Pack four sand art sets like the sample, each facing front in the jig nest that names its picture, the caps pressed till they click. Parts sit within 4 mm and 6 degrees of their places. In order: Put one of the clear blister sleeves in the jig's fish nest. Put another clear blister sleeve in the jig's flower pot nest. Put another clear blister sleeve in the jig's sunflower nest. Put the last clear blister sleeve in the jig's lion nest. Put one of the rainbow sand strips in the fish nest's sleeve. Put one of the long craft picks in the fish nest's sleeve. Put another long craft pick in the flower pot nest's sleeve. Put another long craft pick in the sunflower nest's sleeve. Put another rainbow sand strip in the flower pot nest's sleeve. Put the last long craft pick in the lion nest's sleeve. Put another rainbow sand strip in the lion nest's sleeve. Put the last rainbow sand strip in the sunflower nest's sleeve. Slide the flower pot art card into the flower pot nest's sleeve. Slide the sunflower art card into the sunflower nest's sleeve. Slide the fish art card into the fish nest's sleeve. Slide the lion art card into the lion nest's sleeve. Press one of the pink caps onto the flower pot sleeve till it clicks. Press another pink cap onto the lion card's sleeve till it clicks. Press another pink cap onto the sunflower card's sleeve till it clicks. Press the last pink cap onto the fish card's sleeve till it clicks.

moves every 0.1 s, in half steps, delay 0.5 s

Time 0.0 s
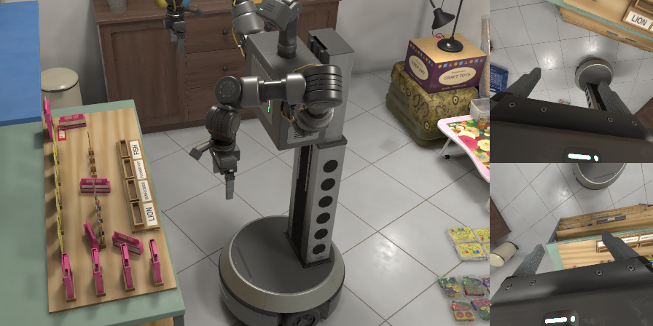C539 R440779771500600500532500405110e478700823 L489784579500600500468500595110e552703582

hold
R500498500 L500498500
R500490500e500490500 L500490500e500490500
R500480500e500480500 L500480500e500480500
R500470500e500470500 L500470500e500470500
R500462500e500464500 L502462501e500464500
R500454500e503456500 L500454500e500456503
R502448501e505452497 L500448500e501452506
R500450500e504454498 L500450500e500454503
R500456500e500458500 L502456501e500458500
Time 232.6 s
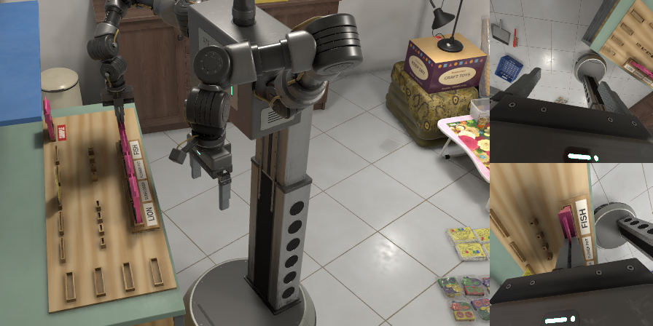C539 R392821708501600500596500527003e396717759 L484721500500600500446500584110e545640518

hold
hold
hold
hold
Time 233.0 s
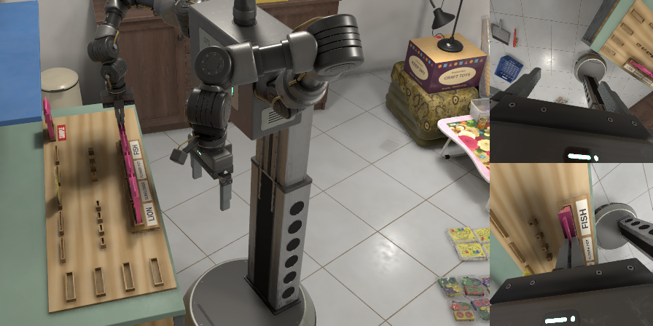C539 R392822707500600500596500527003e395718758 L485721500500600500446499584110e545640518

hold
R499508502
R499500502500500500517
R499498502
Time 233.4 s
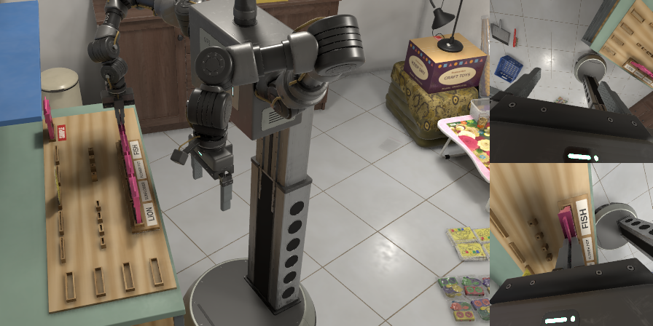C539 R392822707500600500596500527003e395718758 L485722500499600500446499584110e545640518

hold
R502498501
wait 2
R500498500
R500486500
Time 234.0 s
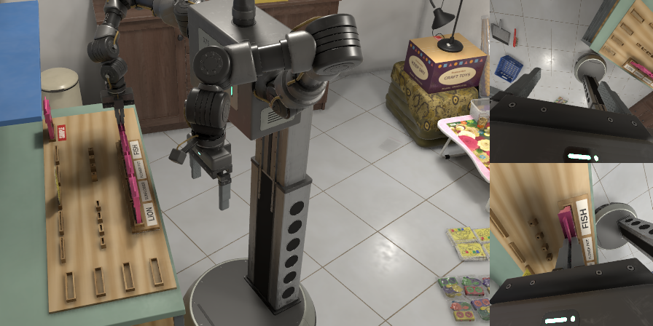C539 R391822708500600500596500527014e395718758 L484721500500600500446500584110e545640518

R500468500
R500446500
R500428500
R501422498
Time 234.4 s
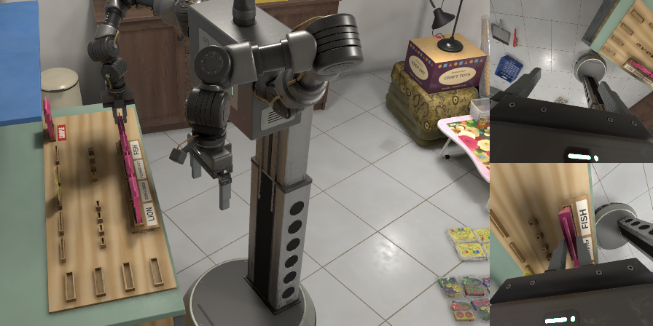C539 R392822708500600500596500527020e395718759 L484721500500600500446500584110e545640518

R500424500
R498436499
R500454500
R500476500
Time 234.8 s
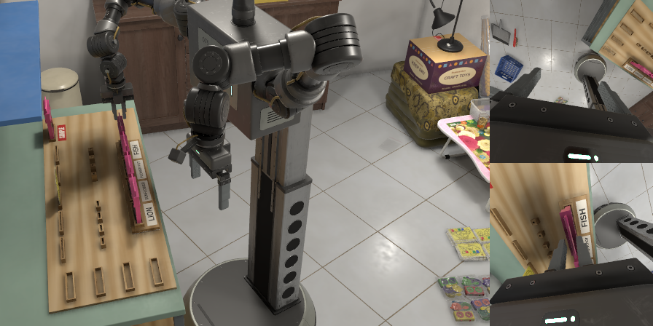C539 R392813708500600500596500527020e398715761 L484721500500600500446500584110e545640518

R500492500
hold
hold
hold
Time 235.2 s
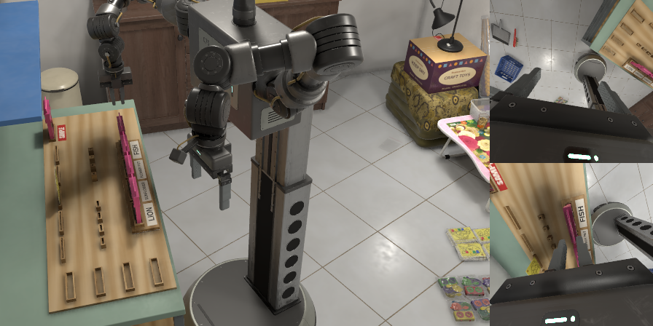C539 R392799708500600500596500527020e401712764 L484721500500600500446500584110e545640518

hold
hold
hold
hold
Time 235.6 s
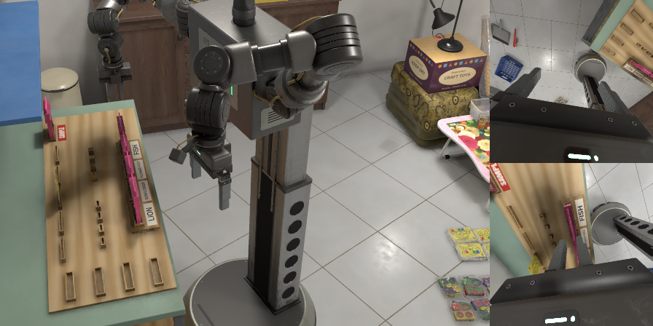C539 R392797708500600500596500527020e401711764 L484721500500600500446500584110e545640518

hold
hold
hold
hold
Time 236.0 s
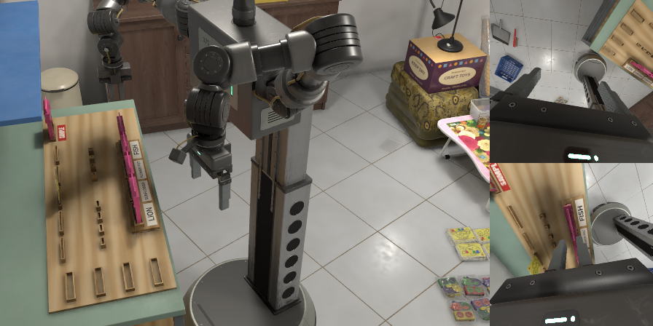C539 R392797708500600500596500527020e400711764 L484721500500600500446500584110e545640518

hold
hold
hold
hold
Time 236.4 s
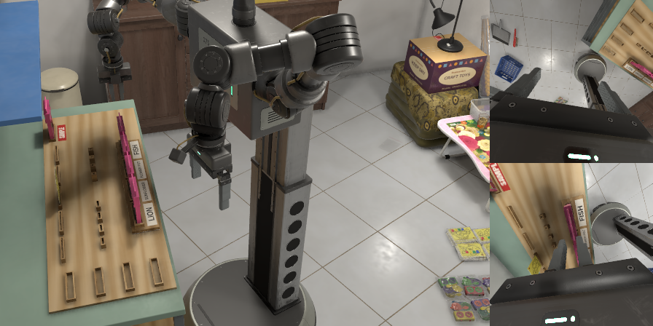C539 R392797708500600500596500527020e400711764 L484721500500600500446500584110e545640518

done
